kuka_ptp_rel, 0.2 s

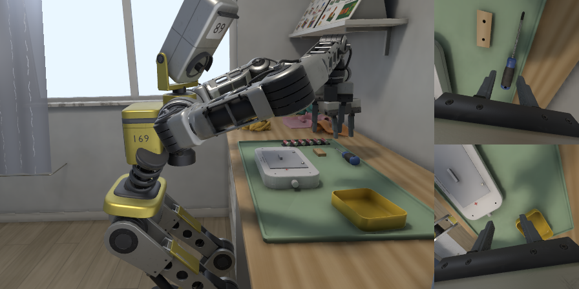R joints 115 35 -89 90 111 -105 -16, 445 -150 185, 0 0 -100, 96 -28 0, 52. L joints 114 10 -124 50 127 -79 118, 600 109 99, 10 -7 -99, 99 -5 10, 42. Torso joints 232. Base. Camera 136 -999 383, 1 96 -27, 100 -2 -2

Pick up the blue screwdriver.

R: PTP_REL {A1 0.17, A2 -0.26, A3 -0.32, A4 -0.26, A5 0.11, A6 0.19, A7 -0.08}
L: PTP_REL {A1 -3.39, A2 -1.93, A3 -0.02, A4 -5.63, A5 -0.27, A6 0.04, A7 -1.44}
